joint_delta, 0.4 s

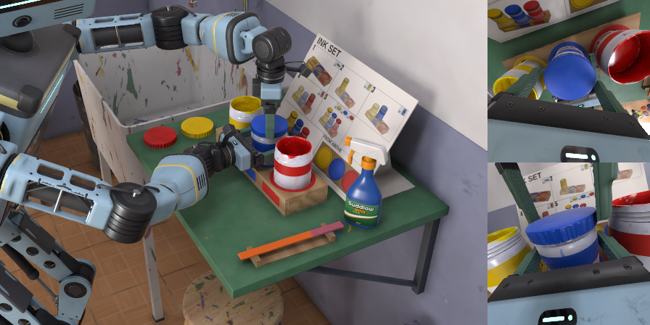R joints 92 5 -95 76 -34 -43 -72, 653 139 947, 85 53 0, 53 -85 -2, 101. L joints 119 14 -86 52 90 -97 -141, 648 136 1003, 0 0 -100, 2 -100 0, 105. Torso joints 419. Base. Camera 649 -1237 1854, -4 81 -58, 100 5 0

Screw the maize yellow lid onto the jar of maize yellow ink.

R481581490663508421454500 L532509521509508458543500 B500500500
